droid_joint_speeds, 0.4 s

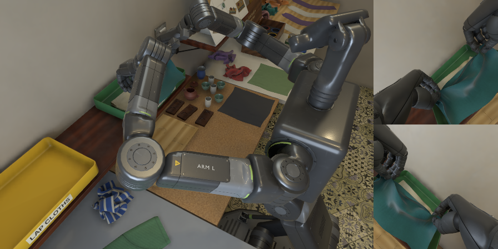R joints 90 30 -59 99 60 -93 49, 532 -91 480, 10 5 -99, 98 19 11, 0, tips 13 47 121, 18 59 126, 4 58 124, -12 52 122, -27 54 109. L joints 107 34 -82 98 72 -79 56, 531 88 479, 10 -4 -99, -98 19 -11, 0, tips 18 -47 121, 20 -60 127, 4 -51 123, -13 -49 122, -28 -51 109. Torso joints 374. Base. Camera 28 638 1047, 34 -60 -72, -87 -49 0

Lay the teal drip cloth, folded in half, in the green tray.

[0.00, -0.08, -0.06, -0.29, 0.01, 0.11, -0.15, 1.00, 0.000, 0.000, 0.000, 0.000, 0.000, 0.000, 0.000, 0.000, 0.000, 0.000, 0.000, 0.000, 0.000, 0.000, 0.000, -0.05, -0.11, -0.05, -0.29, 0.05, 0.08, -0.18, 1.00, 0.000, 0.000, 0.000, 0.000, 0.000, 0.000, 0.000, 0.000, 0.000, 0.000, 0.000, 0.000, 0.000, 0.000, 0.000, -0.001, 0.000, 0.000, 0.000]
